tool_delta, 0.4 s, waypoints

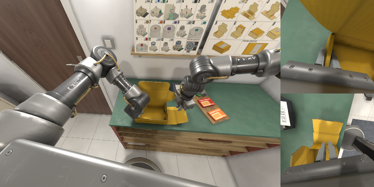R 237 493 308, 3 100 4, 27 3 -96, 10. L -27 598 360, 5 84 54, 100 0 -8, 17. Base. Camera 626, 0 76 65, 100 0 0

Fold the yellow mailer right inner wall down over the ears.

R565512507508508421505 L498499507500504500500 B500500500
